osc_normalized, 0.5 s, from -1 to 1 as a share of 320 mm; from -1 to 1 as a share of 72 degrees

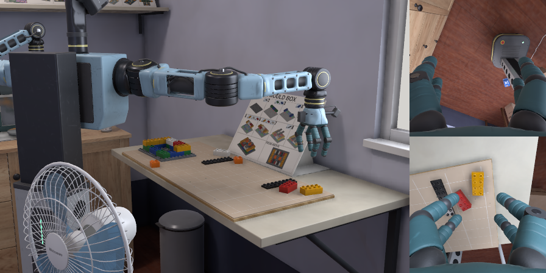R 262 -716 153, 0 0 -100, -68 -73 0, 52, tips 19 -34 131, 19 35 131, -19 34 131, -19 -34 131. L 286 419 298, 0 0 -100, 0 -100 0, 112, tips 19 66 131, 19 -66 131, -19 -66 131, -19 66 131. Base. Camera -1150 -1039 510, 88 43 -22, 44 -90 -1

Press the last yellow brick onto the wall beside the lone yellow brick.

[-0.002, 0.004, -0.181, 0.000, 0.000, 0.000, 0.06, 0.000, 0.000, 0.000, 0.000, 0.000, 0.000, 0.000, 0.000, 0.000, 0.000, 0.000, 0.000, 0.000, 0.000, 0.000, 0.000, 0.000, 0.000, -1.00, 0.000, 0.000, 0.000, 0.000, 0.000, 0.000, 0.000, 0.000, 0.000, 0.000, 0.000, 0.000, 0.000, 0.000, 0.000]
